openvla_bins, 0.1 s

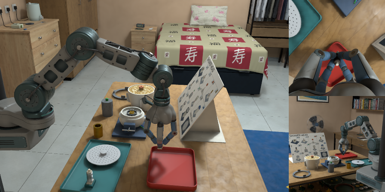R 60 170 1077, -1 91 42, 99 5 -9, 14, tips 0 -16 157, 17 0 157, 0 17 157, -16 0 158. Base. Camera 675, 1 -91 -41

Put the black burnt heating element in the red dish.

128 134 131 128 128 128 0 128 128 128 128 128 128 128 128 128 128 128 128 128 128 128
